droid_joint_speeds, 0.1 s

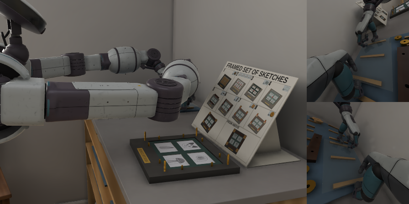R joints 121 4 -82 64 68 -51 19, 922 266 18, 10 9 -99, 71 69 14, 17, tips 22 32 134, 25 84 136, 8 55 93. L joints 122 50 -82 48 124 -69 -64, 940 467 19, 8 -11 -99, -56 82 -13, 18, tips 22 -31 134, 26 -84 135, 8 -54 93. Torso joints 277. Base. Camera 167 -1109 427, 38 90 -24, 92 -39 0

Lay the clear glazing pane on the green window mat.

[0.00, -0.03, 0.00, -0.03, 0.00, 0.01, -0.01, 0.86, 0.000, 0.000, 0.000, 0.005, -0.001, -0.010, 0.000, 0.000, 0.000, 0.00, 0.01, 0.00, 0.05, -0.01, 0.02, 0.03, 0.87, 0.000, 0.000, 0.000, 0.000, 0.000, 0.000, 0.000, 0.000, 0.000, 0.000, 0.000, 0.000, 0.00]
